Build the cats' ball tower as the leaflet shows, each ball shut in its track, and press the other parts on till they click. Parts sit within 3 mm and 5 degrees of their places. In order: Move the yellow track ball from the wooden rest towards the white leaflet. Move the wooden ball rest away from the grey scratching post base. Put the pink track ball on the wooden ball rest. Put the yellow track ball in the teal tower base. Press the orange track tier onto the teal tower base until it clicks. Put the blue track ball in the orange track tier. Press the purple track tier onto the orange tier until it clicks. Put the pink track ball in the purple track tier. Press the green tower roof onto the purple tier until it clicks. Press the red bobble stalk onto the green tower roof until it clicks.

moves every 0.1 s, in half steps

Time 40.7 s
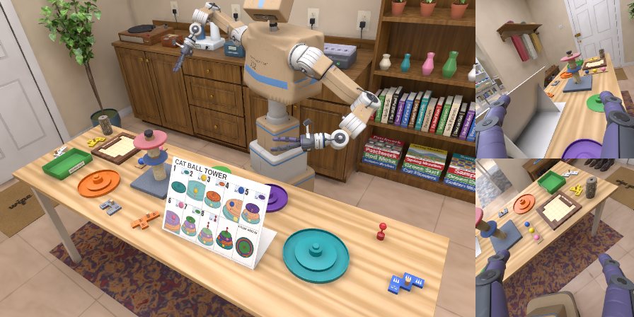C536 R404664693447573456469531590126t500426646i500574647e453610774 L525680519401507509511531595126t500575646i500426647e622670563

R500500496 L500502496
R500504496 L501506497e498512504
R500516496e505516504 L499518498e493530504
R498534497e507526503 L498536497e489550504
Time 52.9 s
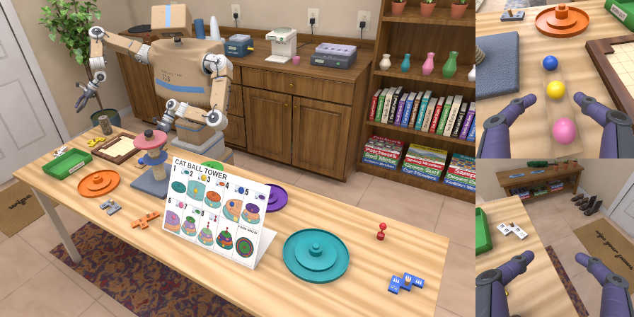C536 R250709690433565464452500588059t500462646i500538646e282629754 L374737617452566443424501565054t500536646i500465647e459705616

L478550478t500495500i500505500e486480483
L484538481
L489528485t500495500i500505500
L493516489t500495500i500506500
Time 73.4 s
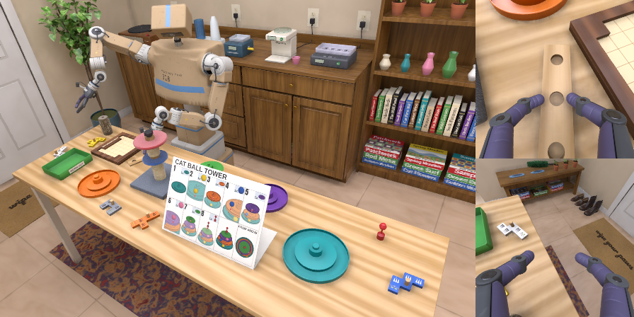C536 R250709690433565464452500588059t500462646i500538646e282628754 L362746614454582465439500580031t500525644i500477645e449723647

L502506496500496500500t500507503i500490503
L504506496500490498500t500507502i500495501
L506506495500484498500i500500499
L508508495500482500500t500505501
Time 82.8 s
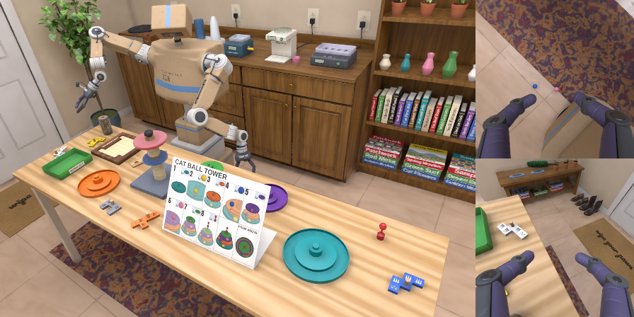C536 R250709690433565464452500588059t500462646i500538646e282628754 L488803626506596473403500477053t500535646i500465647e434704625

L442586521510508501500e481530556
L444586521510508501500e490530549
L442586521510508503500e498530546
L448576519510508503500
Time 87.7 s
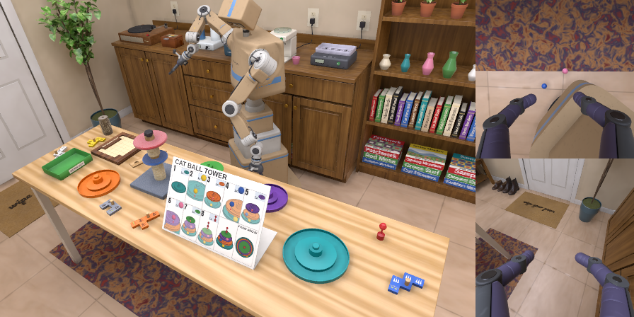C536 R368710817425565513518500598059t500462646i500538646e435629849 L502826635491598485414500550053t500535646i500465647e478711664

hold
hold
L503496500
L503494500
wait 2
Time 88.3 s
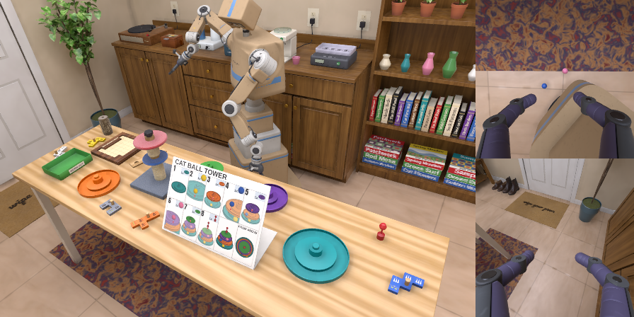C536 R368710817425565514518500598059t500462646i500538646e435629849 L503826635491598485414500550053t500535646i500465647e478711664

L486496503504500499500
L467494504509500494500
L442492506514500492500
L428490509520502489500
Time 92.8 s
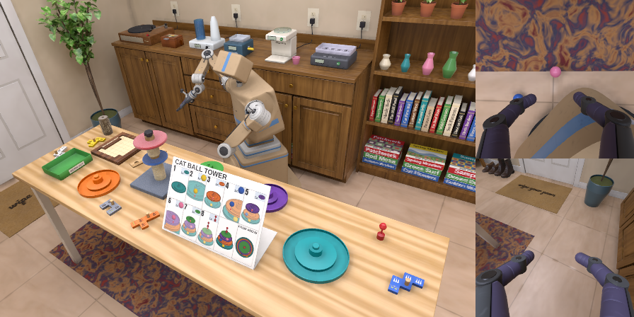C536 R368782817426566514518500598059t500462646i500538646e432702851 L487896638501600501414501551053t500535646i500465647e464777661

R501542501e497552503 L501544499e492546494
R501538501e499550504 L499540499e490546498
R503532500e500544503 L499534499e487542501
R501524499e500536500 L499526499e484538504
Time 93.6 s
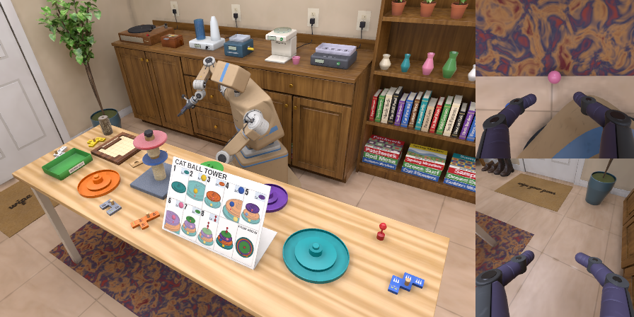C536 R368792817425565513518500598059t500462646i500538646e432716852 L486906638500600500414500551053t500535646i500465647e460791661

hold
hold
R501504499 L503506500
R501520499500500497500e489476474 L504520501e499522499
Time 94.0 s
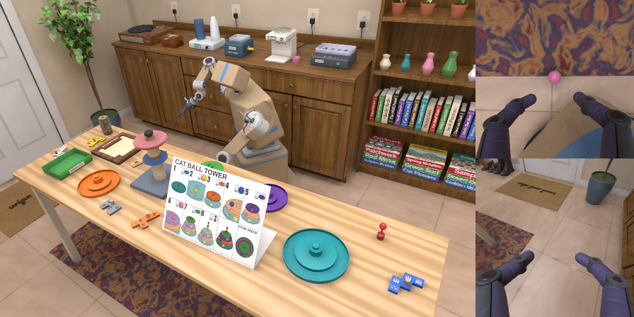C536 R368793817425565513518500598059t500462646i500538646e432717852 L486907637500600500414500551053t500535646i500465647e461791661

R503542500e476428429 L507536502e494542500
R501558501501500496500e457420392 L506550503501500499500e493554501
R501564501501500496500e458480421 L500552500e496554499
R503564500502500493500e468534470 L499548499e494550500
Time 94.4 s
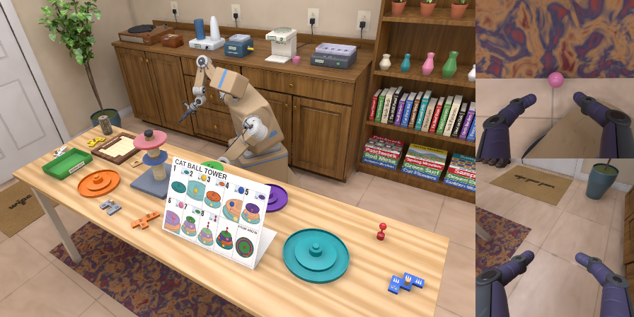C536 R368807817428567515518498598060t500462646i500538646e424706836 L487917638501600501414500551053t500535646i500465647e460801660

R503554500e483548494 L496536499499500501500e487544501
R501530499500498497500e494528491 L494520497e484530504
R503508500e500510494 L494506497499500501500e490512501
Re499502499
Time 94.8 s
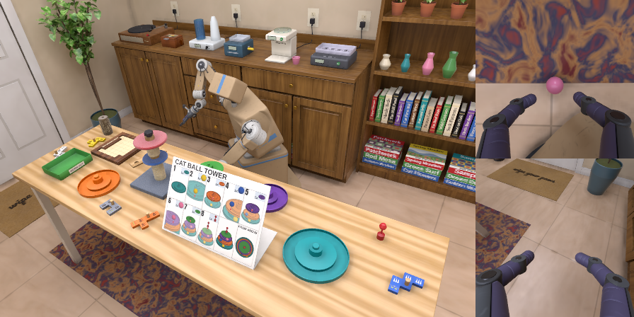C536 R368812817429569515517497598060t500462646i500538646e423712835 L486921637500600500414500551053t500535646i500465647e457807661

hold
hold
L503502500
L501518501
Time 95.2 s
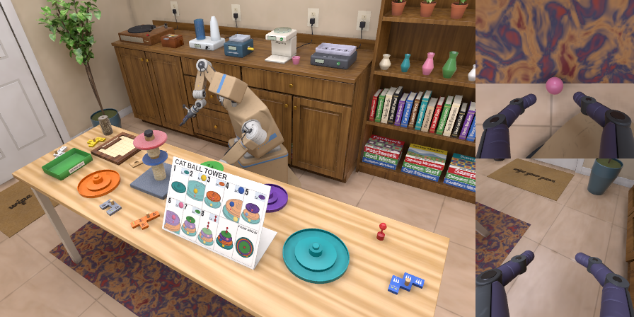C536 R369813817429569514517497598060t500462646i500538646e423712836 L486922637500600500414500551053t500535646i500465647e458807661

L503536503
L503546503
L501544501
L500538500e531526498
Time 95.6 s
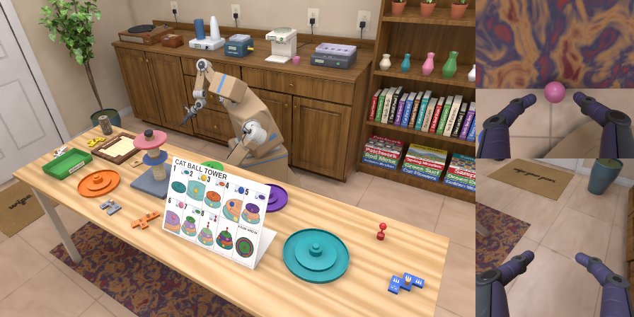C536 R369813817429569514517497598060t500462646i500538646e424712836 L486931638500600500414500551053t500535646i500465647e463812658

L499530501e528522503
L500516503
L500504500
hold
Lt500495500i500505500
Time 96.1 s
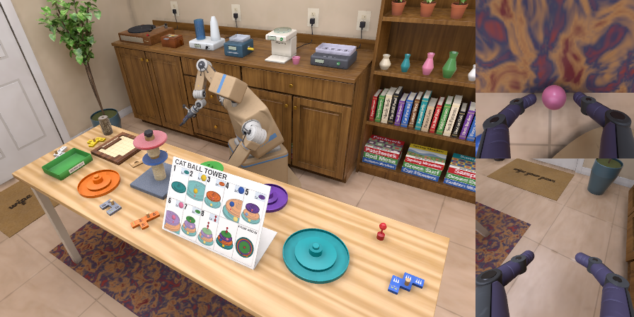C536 R369813817429569514517497598060t500462646i500538646e424712836 L486934638500600500414500551053t500535646i500465647e467815659

hold
Lt500494500i500505500
Lt500494500i500505500
Lt500494500i500505500
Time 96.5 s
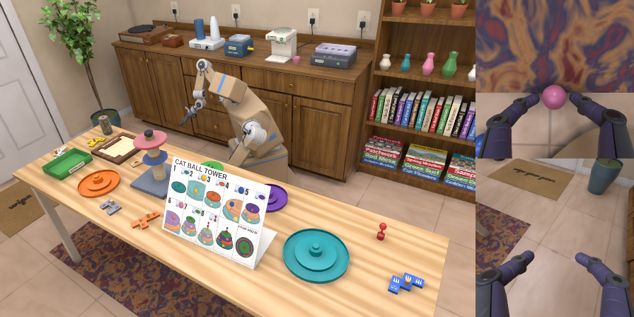C536 R369813817429569514517497598060t500462646i500538646e424712836 L486934638500600500414500551041t500529646i500471647e467815659

Lt500494500i500505500
Lt500494500i500505500
Lt500494500i500505500
Lt500489496i500516495
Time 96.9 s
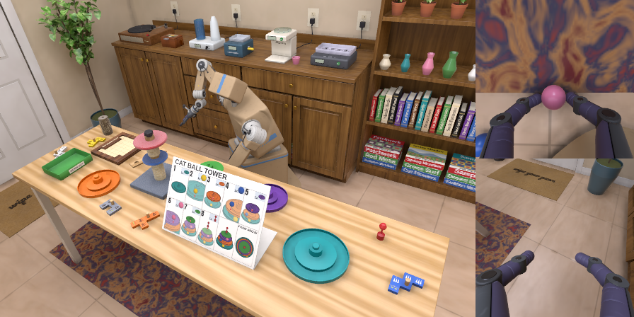C536 R369813817429569514517497598060t500462646i500538646e424712836 L486934638500600500414500551033t500523647i500474647e467815659

Lt500479490i500532486
Lt500471485i500543476
hold
Lt500472486i500543477
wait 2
Re494502497 L500496500
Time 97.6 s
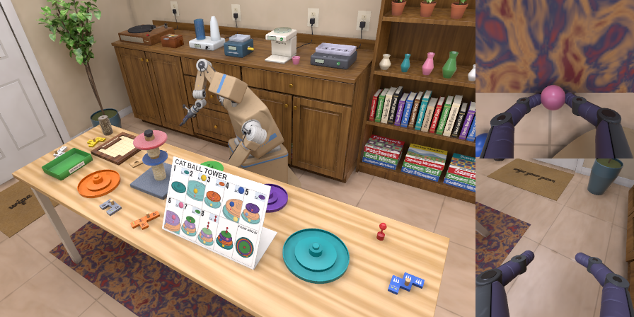C536 R369813817429569514517497598060t500462646i500538646e424712836 L486934638500600500414500551029t500521645i500476646e467815659

R501490499e496500499 L499492499
R501482499e500496506 L497484500e501486499
R501472501e503490509 L497478500e504478499
R501468501e501484507 L499472501e507472499
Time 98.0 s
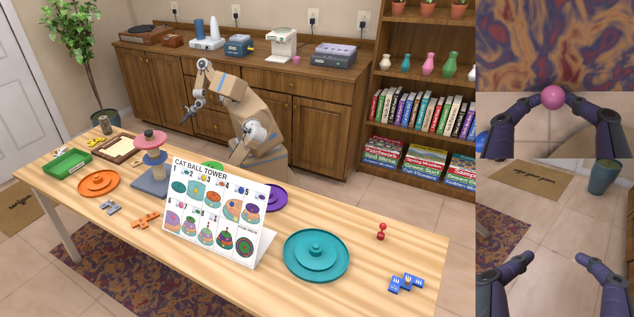C536 R368810817429569514517497598060t500462646i500538646e424711837 L485932638500600500414500551029t500521645i500476646e467812659

R501462501e500476506 L499464499499500501500e507464499
R501456501e500470506 L499456499e509458497
R503448500e501464504 L499450499e508452500
R503444500e503460503 L500448500e508452506
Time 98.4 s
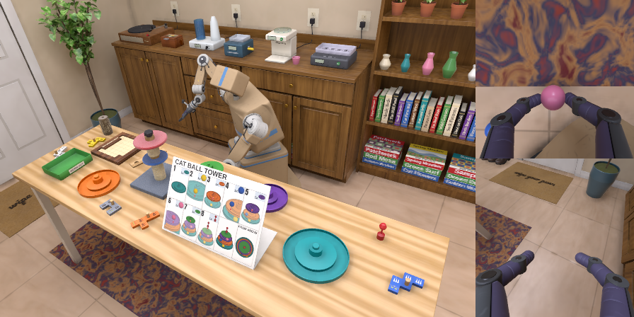C536 R368801817429569514517497598060t500462646i500538646e426704839 L485923638499600499414500551029t500521645i500476646e468803659

R503440500e507454502 L500442500e504450513
R500444500500500503500e506456500 L501446501501500501500e505452511
R500450500e500460500 L500452500e508456506
R501454499e499464501 L501456499e511456500
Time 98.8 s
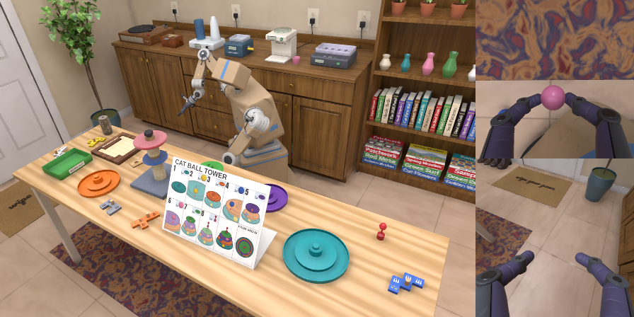C536 R368790817428568514517498598060t500462646i500538646e428695839 L485912638499600500414499551029t500521645i500476646e470793661

R503454500e500462503 L500456500e510454499
R503452500e501460501 L501454501e509454497
R503452500e501462501 L501454501e507454499
R501454499e500462500 L500454500e507454499
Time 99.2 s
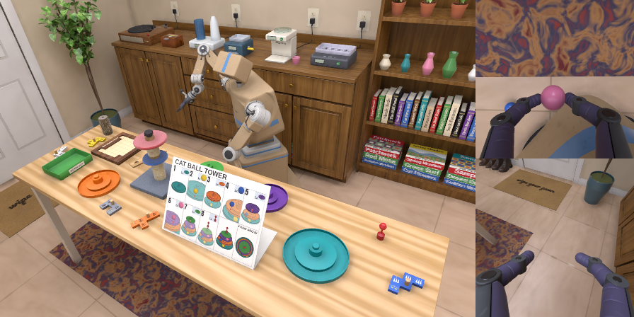C536 R368781817428568515517497598060t500462646i500538646e429687840 L485903638499600500414499551029t500521645i500476646e471783661

R501452499e500462500 L500454500e507454499
R503454500e501462501 L501456499e509456497
R503454500e501462501 L501458499e509456497
R503456500e500462500 L500458500e509458497
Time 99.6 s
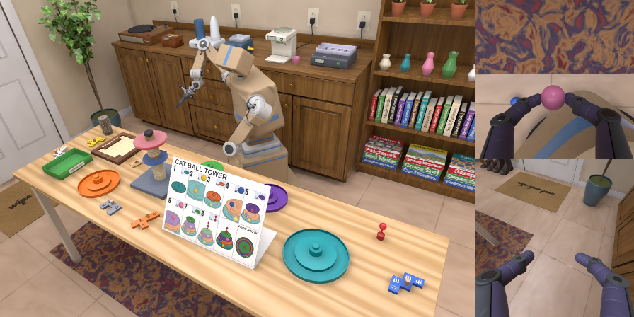C536 R368773817428568514517498598060t500462646i500538646e429678841 L485895638499600500414499551029t500521645i500476646e473774661

R501452499e500460500 L500454500e506454500
R501452499e500460500 L503454500e507454499
R501454499e500462500 L503456500e509456497
R503456500e500462500 L501458499e509458497
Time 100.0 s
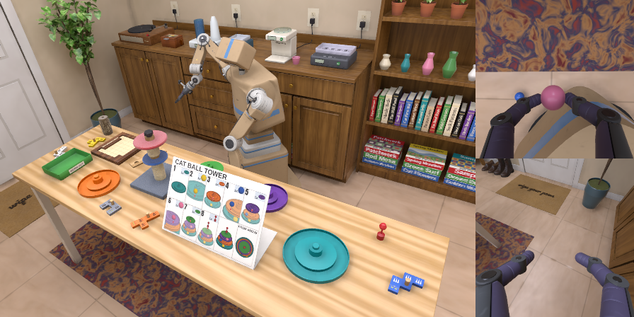C536 R368763817428568515518498598060t500462646i500538646e430670841 L485886638499600500414499551029t500521645i500476646e475765661

R503454500e500462500 L500456500e507456496
R503454500e500460500 L503454500e504456499
R500452500e501460499 L500454500e506456500
R501454499e499462499 L501458501e508458500
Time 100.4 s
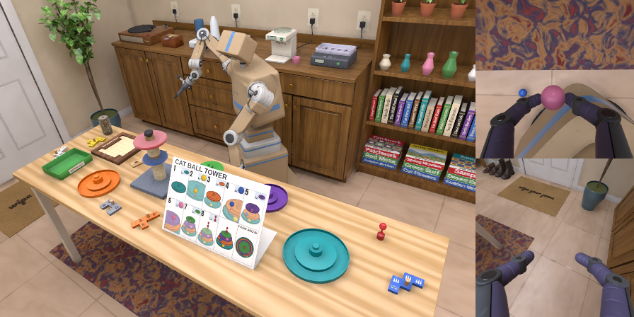C536 R368754817428568515518498598060t500462646i500538646e430662841 L485876638499600500414499551029t500521645i500476646e476756661

R503454500e500460500 L501456501e507458502
R503454500e500460500 L500456500e507458502
R503458500500500497500e499462499 L503458500e510460502
R501456499e499460499 L503456500e510458502
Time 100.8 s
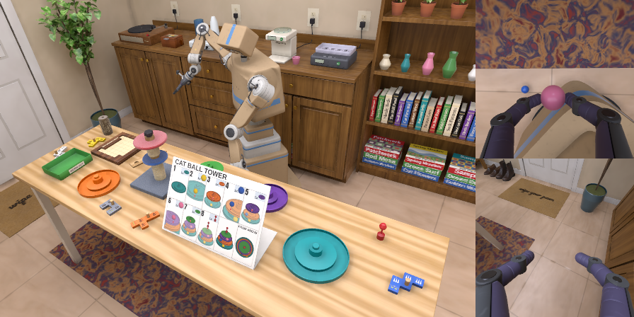C536 R368747817428568515517497598060t500462646i500538646e431653841 L485869638499600500414499551029t500521645i500476646e477747661

R501454499500500500500e499460499 L503456500e507458502
R503452500e499460499 L500454500e506458503
R503454500e499460499 L503456500e507458502
R503452500e499458499 L500454500501500499500e506456500
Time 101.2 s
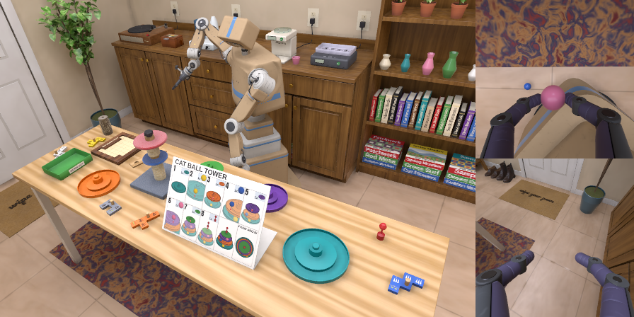C536 R368737817429568515518497598060t500462646i500538646e431645841 L485859638499600500414499551029t500521645i500476646e479738662

R501456499e499460499 L501458499e506458497
R501454499e499460499 L501456499e503456497
R503456500e499462499 L503458500e504458499
R504456499e499462499 L501458501e504458499
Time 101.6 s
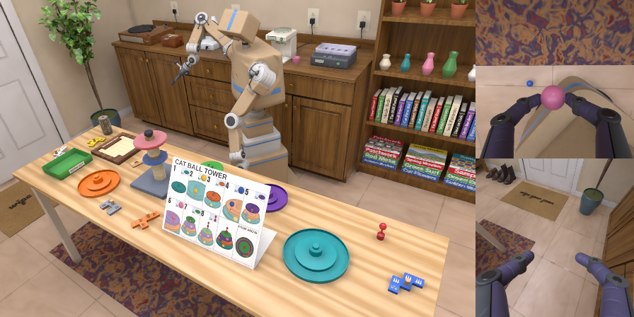C536 R368728817429568515518497598060t500462646i500538646e432636841 L485850638500600500414500551029t500521645i500476646e480729661

R504458499e497464500 L504460501e506460497
R501454499e499462499 L503456500e504456499
R503458500e496462499 L503458500e506458497
R503464500e494466497 L500464500e510462493
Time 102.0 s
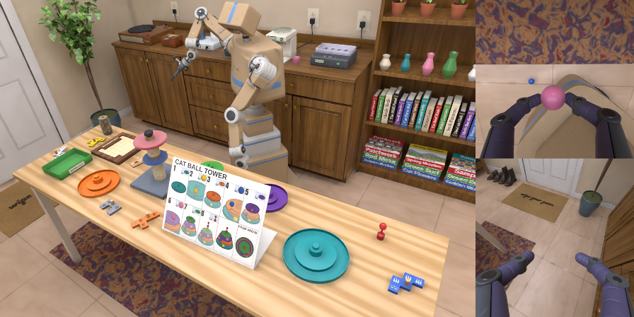C536 R368720817429569515518497598060t500462646i500538646e432628841 L486842638500600500414500551029t500521645i500475646e481721661

R501468499e493470498 L501470499e516466490
R501474499e494478500 L503476500e511476492
R501480499e497486500 L503484500e503484497
R504490499501500499500e499496499 Lt500473487i500543476e500494500
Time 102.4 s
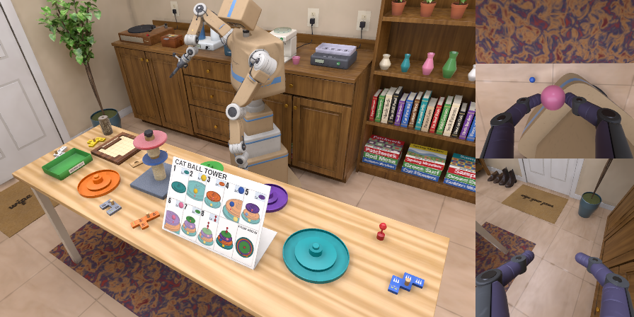C536 R368715817429568515518497598060t500462646i500538646e431623841 L486837638500600500414500551029t500521645i500475646e483715660

Re499500499
L500496500
hold
hold
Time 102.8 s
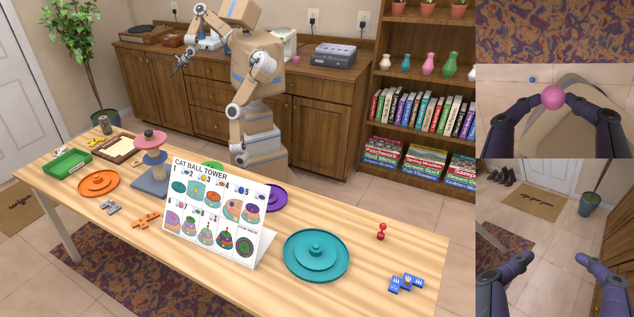C536 R368715817429569515518497598060t500462646i500538646e431623841 L486837638500600500414500551029t500521645i500476646e483715660

L513482490497500500500
L527466479494498503500
L546444467493498504500e470474512
L560432459490498504500e466470502
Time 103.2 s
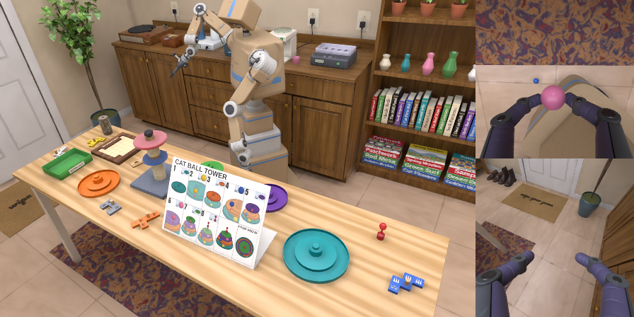C536 R368715817429569515518497598060t500462646i500538646e431623841 L489833635499600498414500550029t500521645i500476646e479712663

L570422452489496505500e472474499
L572422453489496505500e480484500
L570420452489496505500e490490496
L569422450489496505500e496496490
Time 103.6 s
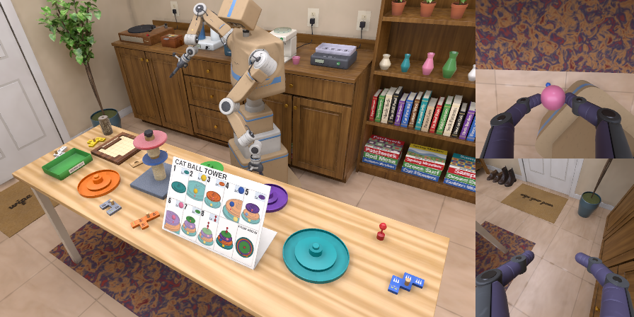C536 R368715817429569515518496598060t500462646i500538646e431623841 L505815624495599489412501548029t500521645i500476646e475708663

L569422450489496505500
L572420450487496507500
L572420450487496507500
L574422450489496505500
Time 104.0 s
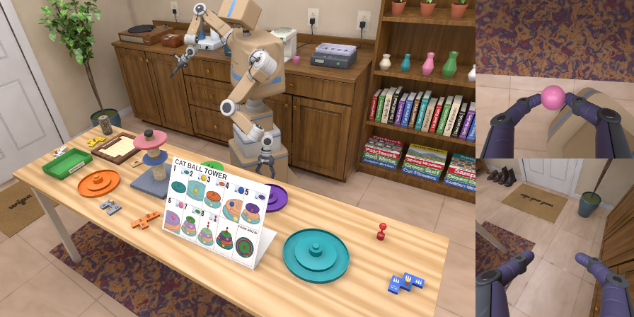C536 R368715817429569515518497598060t500462646i500538646e431623841 L519798614491597479411501545029t500521645i500476646e477711660

L573422449489496505500
L572422448487496507500
L572420448487496507500
L570420452489498508500e640552527
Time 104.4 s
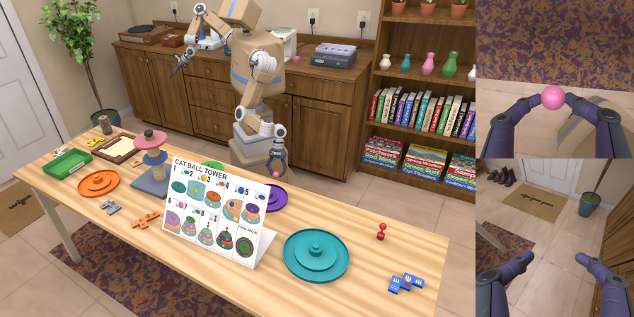C536 R368715817429569515518497598060t500462646i500538646e431623841 L533782603489595470409503542029t500521645i500476646e499724665

L564422454489498508500e610530502
L560416450487496510500e590516478
L550410446486496508500
L538406441484496510500
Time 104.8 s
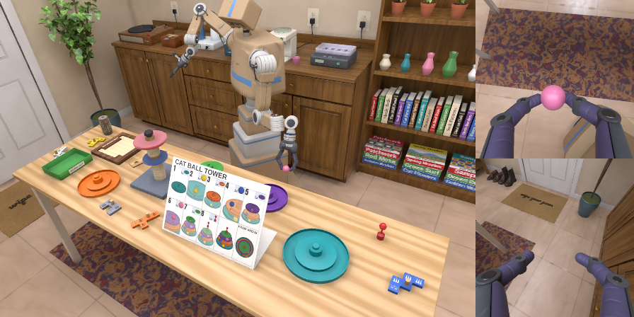C536 R368715817429569515518497598060t500462646i500538646e431623841 L544765593485591462408501540029t500521645i500476646e520728663

L515406444480490508500
L494406445476486507500
L470410449473482507500
L453414451472480508500
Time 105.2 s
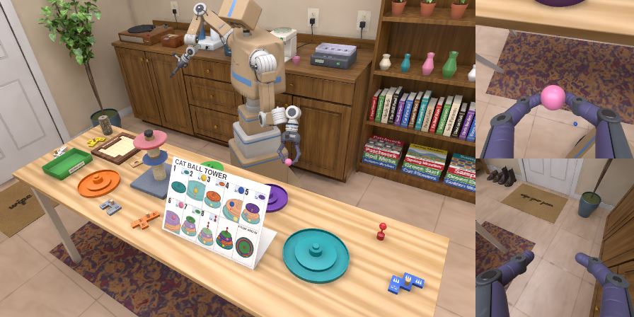C536 R369715817429569515518496598060t500462646i500538646e431623841 L544746581485584447405502532029t500521645i500476646e526728657

L436418454472480508500
L430426456473482507500
L427432462474482505500
L427434465474482505500e552502525
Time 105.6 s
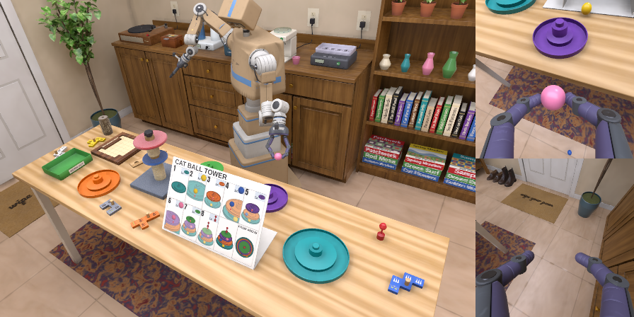C536 R368715817429569515518496598060t500462646i500538646e431623841 L530730572490572431402503517029t500521645i500476646e525728659

L435448476477486505500e577498523
L447462485483490505500e583490514
L451470492486494505500e582482501
L451476495486496505500e580476479
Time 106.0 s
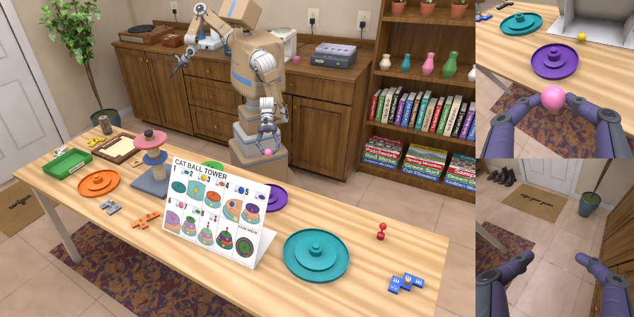C536 R369715817429569515518497598060t500462646i500538646e431623841 L519721567496563422400503508029t500521645i500476646e544726661

L446482499486496505500e567476455
L431484506490506504500e526486444
L408486514496518504500e487496449
L393492525500526503500
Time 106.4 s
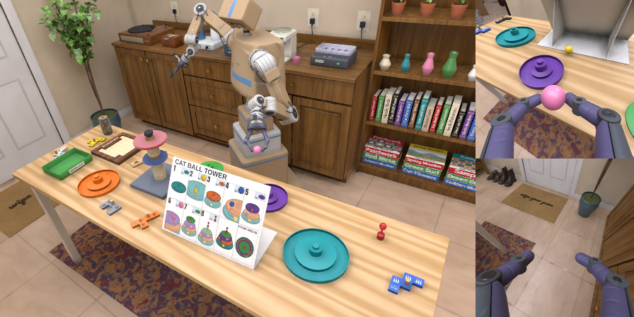C536 R369715817429569515518496598060t500462646i500538646e431623841 L505717568492557418401501510029t500521645i500476646e551723650

L390500536501530501500
L397510543501530501500
L399516548501530501500
L401520551503530500500
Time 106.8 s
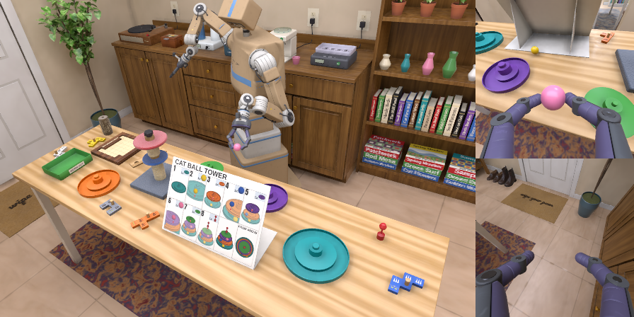C536 R369715817429569515518496598060t500462646i500538646e431623841 L482718577476556421404501529029t500521645i500476646e545723643

L402520551503530500500
L399518551503530500500
L400514549503528500500e454494461
L417502535503524503500e499456412
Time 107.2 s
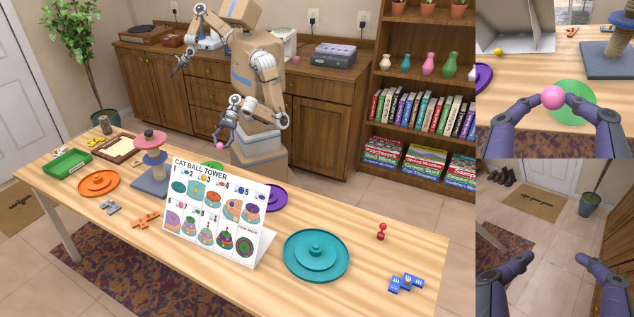C536 R368715817429569515518496598060t500462646i500538646e431623841 L461722587462557427412501547029t500521645i500476646e537722635

L452506522503516500500e543404364
L477514514504510499500e538396375
R503496500 L486514511503508500500e511424420
L480508511501508501500e492464463
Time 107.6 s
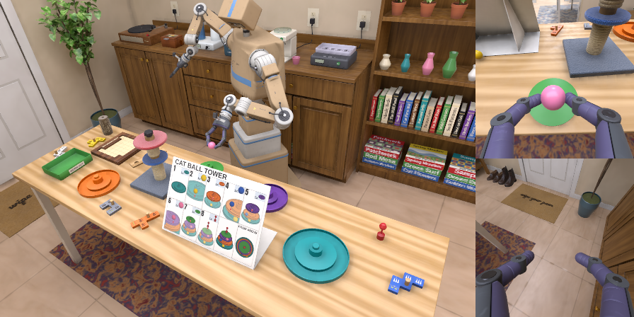C536 R369715817429569515518496598060t500462646i500538646e431623841 L453723591456558431416501554029t500521645i500476646e542704612

L476504512500508500500e483490486
L476502512501508499500e480502497
L467502518501510499500e472510502
L439508529501516499500e450522509
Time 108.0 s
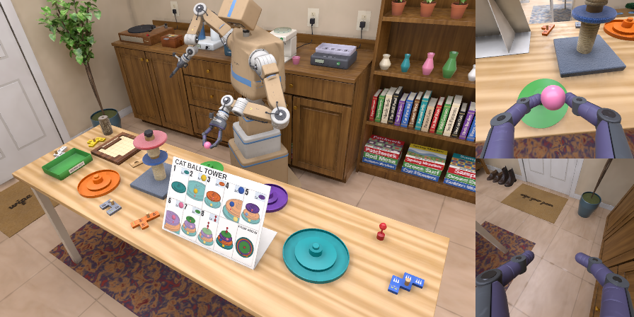C536 R368715817429569515518496598060t500462646i500538646e431623841 L447724594453559434419501559029t500521645i500476646e537703610

L413510539501524499500e430526514
L400510543501526499500e426520513
L396510545504528499500e426516516
L397510543504528499500e429524527
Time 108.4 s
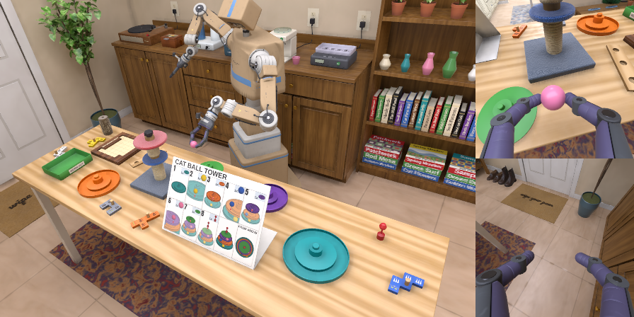C536 R368715817429569515518496598060t500462646i500538646e431623841 L427727602444560444430501571029t500521645i500476646e522707612

L397510543501528499500e429528541
L399510542501528499500e426526547
L396508542501528499500e424520548
L400508541503528500500e424508545
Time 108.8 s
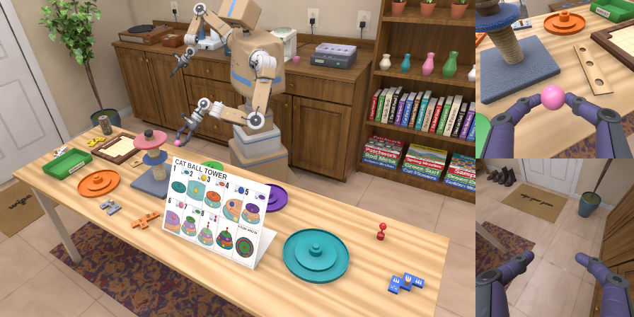C536 R368715817429569515518496598060t500462646i500538646e431623841 L406730611435562456445502583029t500521645i500476646e507712621

L399510542503528500500
L399510542504528499500
L405508539503526497500
L426506530501520499500
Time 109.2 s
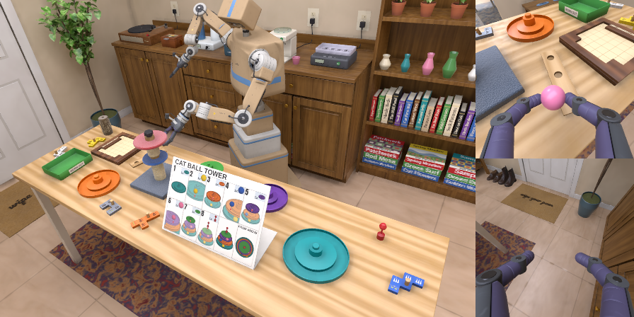C536 R368715817429569515518496598060t500462646i500538646e431623842 L384732620430564470461501592029t500521645i500476646e491710629

L452502522501514501500t500473488i500544475
L479500510501508501500
L496498501
hold
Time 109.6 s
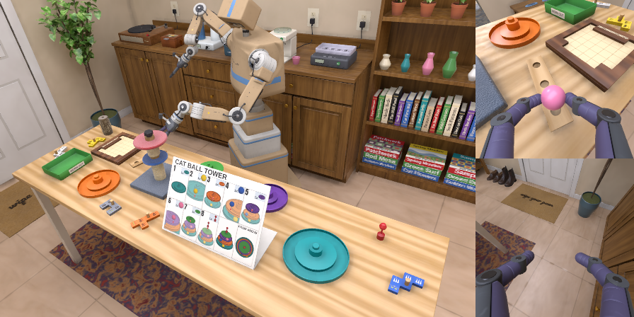C536 R368715817429569515518497598060t500462646i500538646e431623842 L377733623428564474467501594029t500521645i500476646e486708632

L503498500
L503504500
L503520500
L506538500e506500494
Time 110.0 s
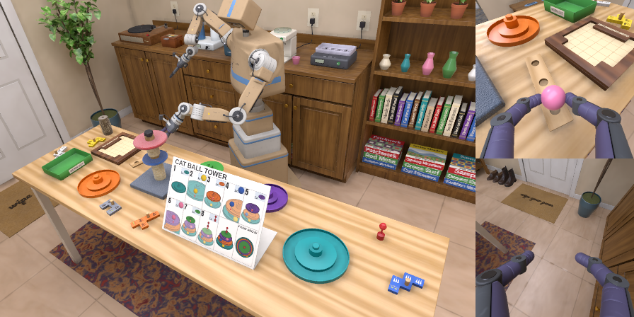C536 R368715817429569515518497598060t500462646i500538646e431623842 L377736624428564475467500594029t500521645i500476646e486708632

L506546500e506502494
L506544500
L503534500
L503520500t500482493i500531487
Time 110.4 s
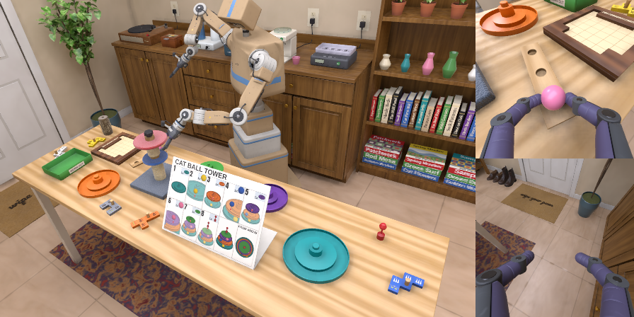C536 R368715817429569515518497598060t500462646i500538646e431623842 L378745624428564474467500594029t500521646i500476646e488709631

L503510500t500496499i500508498
Lt500501500i500499500
Lt500503500i500496500
Lt500507500i500494500
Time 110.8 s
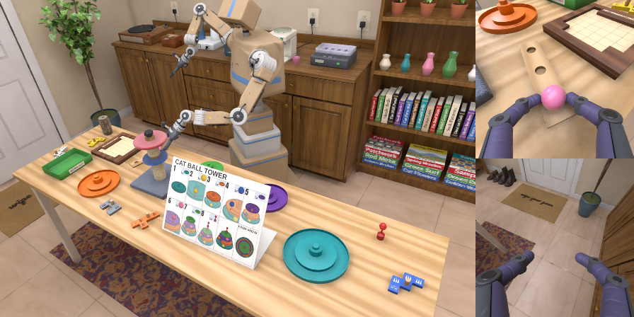C536 R368715817429569515518497598060t500462646i500538646e431623842 L378745624428564475467500594035t500525646i500473646e488709631

Lt500512500i500490500
Lt500510500i500493500
Lt500505500i500497500
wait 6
L503496500
hold
